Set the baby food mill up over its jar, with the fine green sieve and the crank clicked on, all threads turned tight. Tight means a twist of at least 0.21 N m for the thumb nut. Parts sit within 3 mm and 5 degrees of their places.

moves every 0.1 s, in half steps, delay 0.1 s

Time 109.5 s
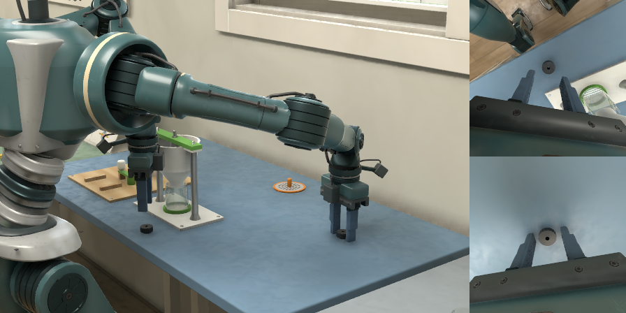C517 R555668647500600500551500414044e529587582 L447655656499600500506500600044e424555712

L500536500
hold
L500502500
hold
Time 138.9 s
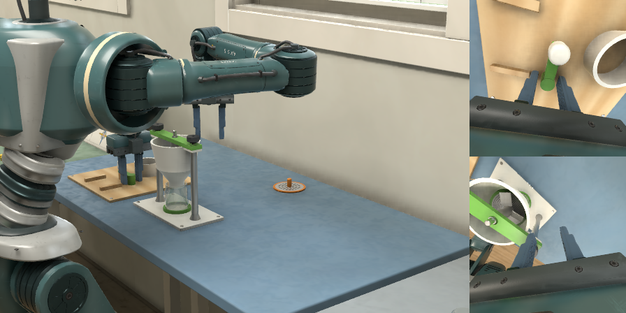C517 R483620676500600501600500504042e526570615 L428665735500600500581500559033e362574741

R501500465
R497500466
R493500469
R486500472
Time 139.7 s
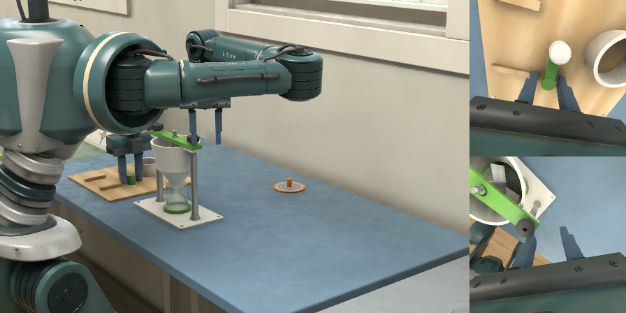C517 R480620666500600500600500505041e528570608 L428665735500600500581500559033e362574741

R474498518
R486498528
R495498535
R501500534
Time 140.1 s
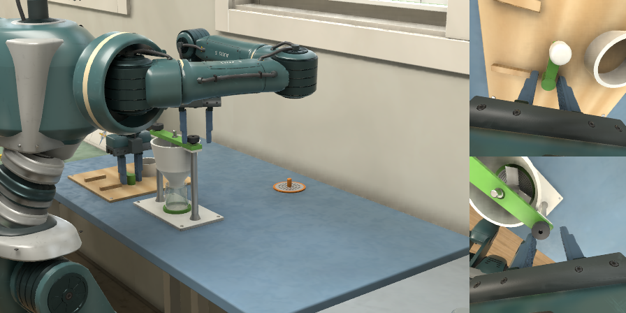C517 R475620669500600499600501505042e527570614 L428665735500600500581500559033e362574741

R505500532
R512500529
R522500525
R533500516
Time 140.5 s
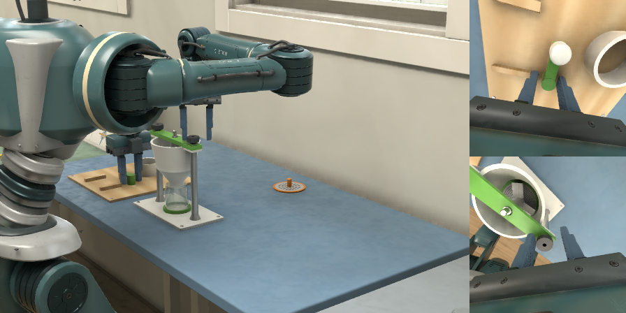C517 R475620675499600500600501505043e525570618 L428665735500600500581500559033e362574741

R539500502
R537500489
R527500480
R516500471
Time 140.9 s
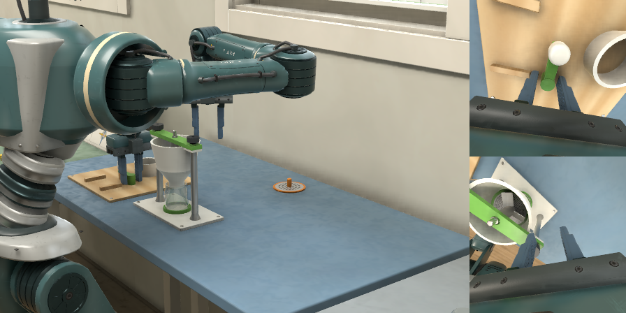C517 R482620677499600501600500504042e526570616 L428665735500600500581500559033e362574741

R505500465
R499500464e506492475
R495500468
R489500469
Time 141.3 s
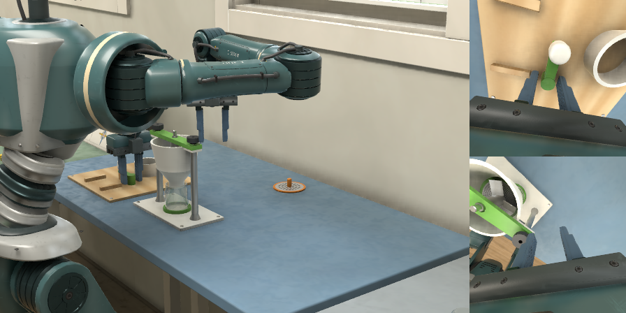C517 R484620670500600501600500504042e528570610 L428665735500600500581500559033e362574741

R482500474
R471500484
R467500497
R468500505
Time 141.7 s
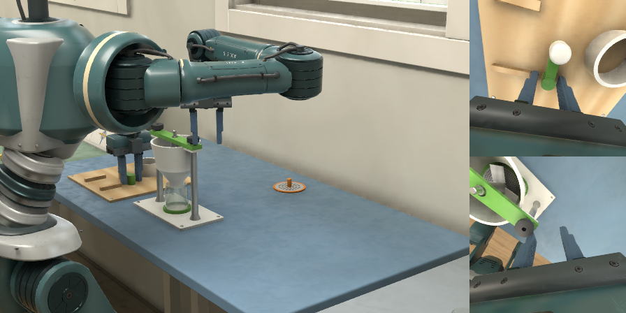C517 R480620666500600500600500505042e528570608 L428665735500600500581500559033e362574741

R474500514
R481500525
R492500531
R499500535
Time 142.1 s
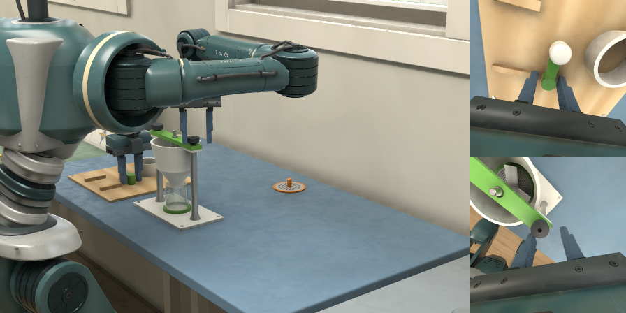C517 R475620668500600499600500505042e527570613 L428665735500600500581500559033e362574741

R505500534
R509500531
R516500526
R529500518
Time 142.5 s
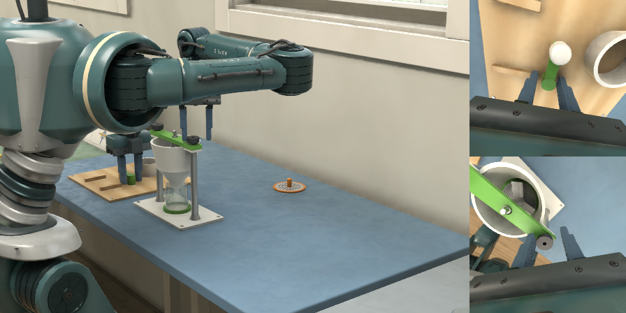C517 R475620675499600499600501505043e525570618 L428665735500600500581500559033e362574741

R528498514502494498500
R516498514500482498500
R495500511500474498500
R476500503500472498500
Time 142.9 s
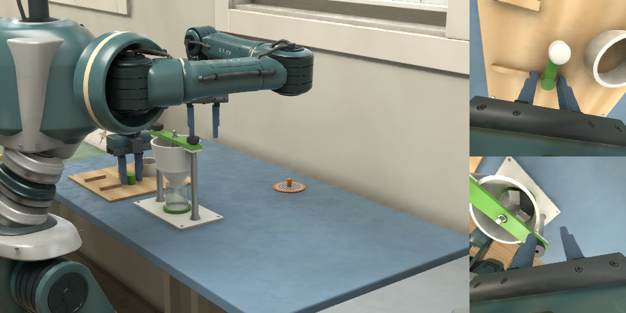C517 R479620678499600500599501513042e525570619 L428665735500600500581500559033e362574741

R470500490500470500500
R475500477500470500500
R484502470500472500500
R497506466500472500500
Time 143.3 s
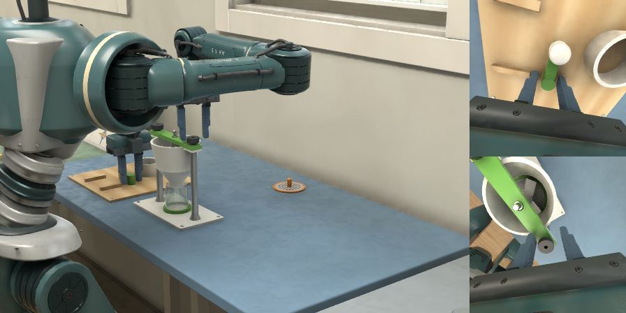C517 R473620675500600500594500535042e524570620 L428665735500600500581500559033e362574741

R504506473500478500500
R502504488
hold
hold
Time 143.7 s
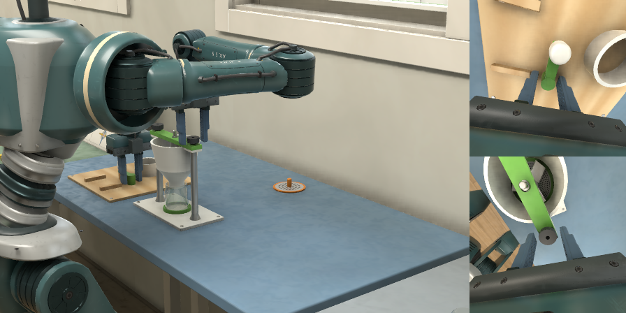C517 R473621671500600501589500546042e526571617 L428665735500600500581500559033e362574741

hold
R500500500500500500460
R500500500500500500460
R500500500500500500463
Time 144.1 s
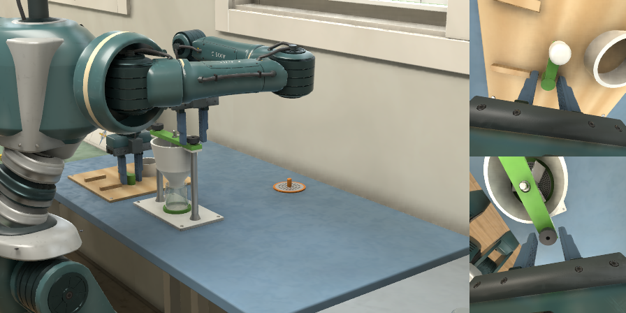C517 R473621671500600500589500546033e525571617 L428665735500600500581500559033e362574741

hold
hold
hold
R500500500500512500500
R500500500500534500500
